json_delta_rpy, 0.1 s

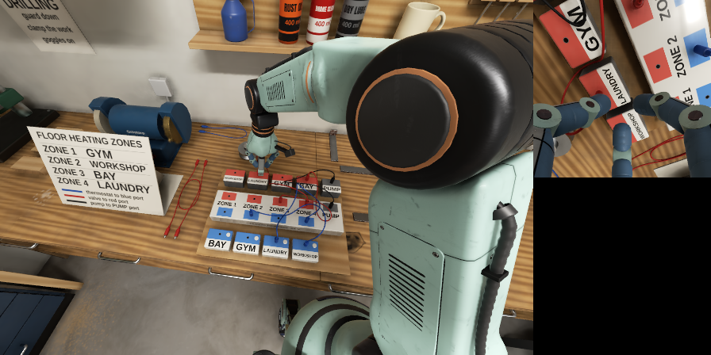R 430 285 180, -4 4 -100, -58 81 6, 24, tips 0 -20 146, 17 10 147, -17 10 147. Base. Camera 41 219 675, 57 7 -82, 13 -99 0

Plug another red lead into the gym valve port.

{"arm": {"position": {"x": 7.8, "y": 28.4, "z": -3.8}, "rotation": {"roll": -2.9, "pitch": -2.3, "yaw": 5.9}}}
